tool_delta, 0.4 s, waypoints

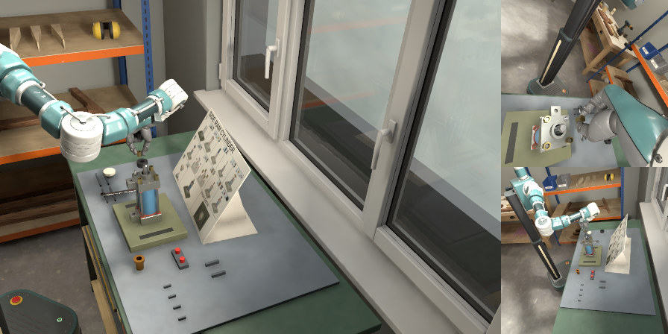R -295 850 1323, 0 100 0, -99 0 12, 1, tips 15 35 124, 16 58 125, 6 45 63, -10 42 56, -22 42 51. Base. Camera 1920, 3 56 83, 100 -6 0

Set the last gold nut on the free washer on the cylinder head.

R506508505500501464499t502511497i502489496m500500500r500500500l500500500 B500500500
